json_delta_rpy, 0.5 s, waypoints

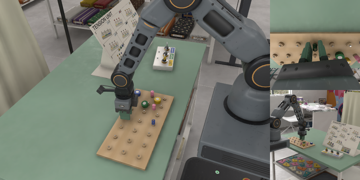R 477 77 37, 1 0 -100, 21 -98 0, 21. Base. Camera 153 664 701, 33 -70 -63, -92 -40 -4

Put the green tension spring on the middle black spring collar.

{"arm": {"position": {"x": 0.0, "y": -0.8, "z": 6.9}, "grip": 0.10}, "base": {"forward": 0.1, "left": 0.0, "turn_left": 0.0}}
